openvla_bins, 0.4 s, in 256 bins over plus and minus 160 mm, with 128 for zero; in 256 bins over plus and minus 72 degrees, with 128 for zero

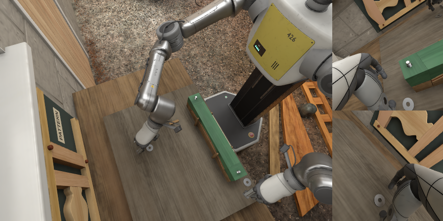R -77 156 780, 1 43 90, -74 61 -28, 35, tips 13 15 126, 16 86 127, 7 47 80, -11 44 71. L 329 289 656, -1 40 92, 83 -50 23, 36, tips 13 -15 126, 17 -86 127, 7 -47 80, -11 -44 71. Base. Camera 835, -1 -43 -90

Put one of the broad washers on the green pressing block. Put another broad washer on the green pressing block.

128 128 128 128 128 128 88 128 128 128 128 128 128 128 128 128 128 128 128 142 130 166 126 129 127 88 128 128 128 128 128 128 128 128 128 128 128 128 128 128 128
